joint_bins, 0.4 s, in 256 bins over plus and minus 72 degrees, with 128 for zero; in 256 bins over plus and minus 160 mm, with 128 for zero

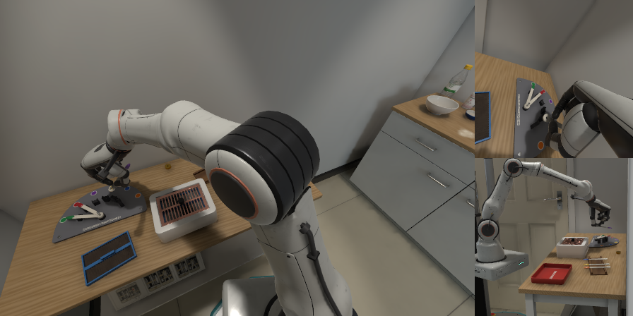R joints -46 20 94 22 39 -61, 463 545 122, 3 4 -100, 26 97 5, 0, tips 24 52 155, 26 79 157, 9 64 89, -15 60 80, -31 59 72. Torso joints 362. Base. Camera 22 153 671, 70 -4 -71, -6 -100 0

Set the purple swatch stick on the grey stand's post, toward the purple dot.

125 149 99 129 165 78 0 128 128 128 128 128 128 128 128 128 128 128 128 128 128 128 128 128 128 128
